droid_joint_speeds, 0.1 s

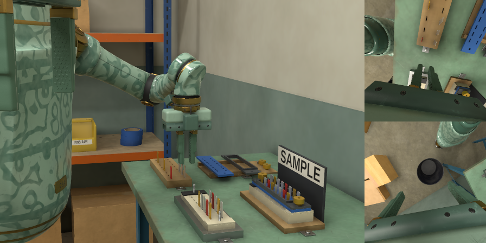R joints 19 136 -15 106 162 -94 29, 341 -482 337, 0 0 -100, 0 100 0, 110. L joints 56 48 -55 126 120 -135 50, 386 212 88, 0 -1 -100, 92 40 0, 16. Torso joints 322. Base. Camera 528 -878 384, -14 97 -18, 99 14 1

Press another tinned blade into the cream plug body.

[0.00, 0.01, 0.01, -0.02, 0.02, -0.02, 0.00, 0.00, -0.55, 0.69, 0.60, 0.22, -0.08, 0.32, -0.70, 0.86, -0.006, 0.000, 0.000, 0.00]
